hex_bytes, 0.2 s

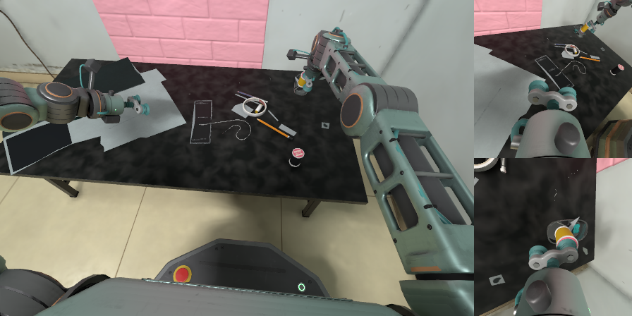R 256 531 684, 1 93 37, 1 -37 93, 0. L -264 439 466, 62 55 56, 68 -2 -73, 40. Camera 610, 0 83 55, 100 0 0

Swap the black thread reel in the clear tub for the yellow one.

8117D48277EA7FD804FFF7FF8007FF800800800000
